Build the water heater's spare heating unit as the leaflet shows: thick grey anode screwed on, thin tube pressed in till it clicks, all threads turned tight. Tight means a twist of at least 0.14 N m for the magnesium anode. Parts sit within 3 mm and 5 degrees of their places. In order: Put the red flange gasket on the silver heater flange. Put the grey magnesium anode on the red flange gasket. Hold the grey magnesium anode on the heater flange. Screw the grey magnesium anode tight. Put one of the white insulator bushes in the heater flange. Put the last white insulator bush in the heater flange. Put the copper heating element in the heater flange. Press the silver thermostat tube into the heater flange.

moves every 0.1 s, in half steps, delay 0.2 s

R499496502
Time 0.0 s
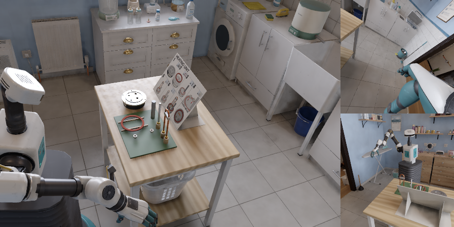C541 R489741390500600500600500507096t515488623i521606624m504606625r487607622l472604602e393661364

hold
Ri501500500r500489501l500498501
Ri502500500m501500500r500458494l502476507
Ri502500500m502500500r502437467l506446496
Rm502500500r503449447l507439468
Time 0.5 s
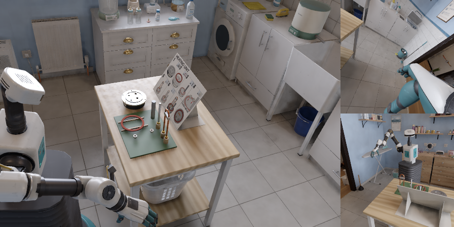C541 R489741390500600500600500507096t515488623i522605624m504606625r487590622l472598605e393661364

Rr502476457l505461455
Rl501489465
Rr500500496l500501484
Rr500500498l500501494
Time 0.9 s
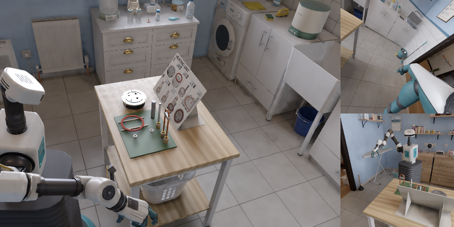C541 R489741390500600500600500507096t515488623i523606624m506606625r490539571l479538566e393661364

R497492503r500501496l501500497
R497482503r500501496e496492495
R496468501499500498500r500500498e496476495
R496454501r500500499e497460497
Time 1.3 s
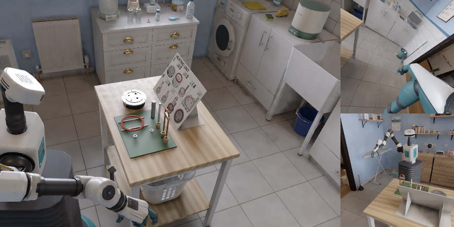C541 R489740390500600500600500507096t515488623i523606624m506606625r490540567l479539560e393660364

R496446501e498448507
R497438503e497438520
R499436502e497438520
R499442504e500442513
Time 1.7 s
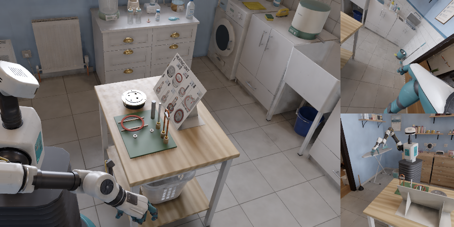C541 R488730390501600500600499507096t515488623i523606624m506606625r490540567l479539560e392650367

R499448502e501448504
R499452502e502450501
R499450502e501450502
R499450502e500452500
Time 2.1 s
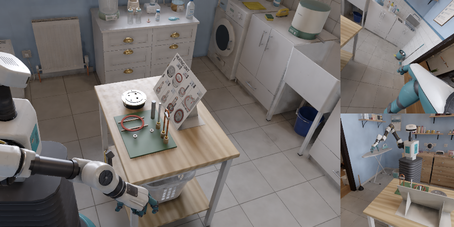C541 R488720390501600500600499507096t515488623i523606624m506606625r490540567l479539560e392639370

R499446502e499452496
R499446502e498452492
R498446501e498452492
R496442501499500498500e495452491
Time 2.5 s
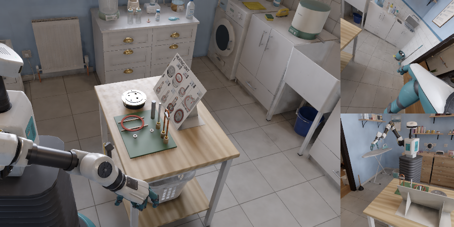C541 R488710390501600500600499507096t515488623i523606624m506606625r490540567l479539560e392629371

R496440501e491454492
R495438504e490454493
R495436504501500498500e490450493
R497440503e493452492
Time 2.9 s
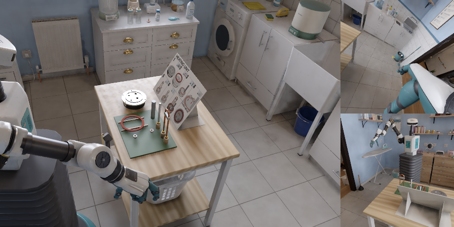C541 R487699390502600500600498507096t515488623i523606624m506606625r490540567l479539560e390619370

R497450503e497460484
R499468502e503472480
R499484502
hold
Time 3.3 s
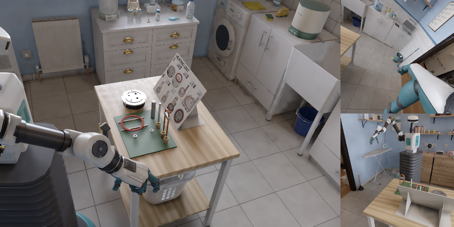C541 R487691390503600500600497507096t515488623i523606624m506606625r490540567l479539560e390610369

hold
hold
hold
hold
